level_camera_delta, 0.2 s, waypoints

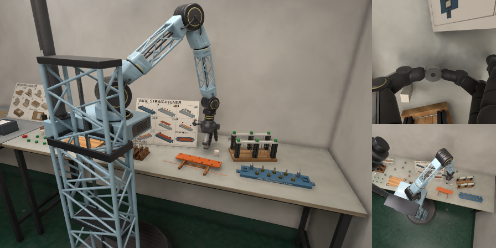R 148 626 1252, 1 100 1, 32 -1 95, 28, tips 0 -28 158, 30 108 169, 0 23 160, -30 108 170. Base. Camera 653, 1 36 93, 100 -2 0

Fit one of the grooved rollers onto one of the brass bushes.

R500455500500500500485t500504499i500492505m500493497r500493504 B500500500
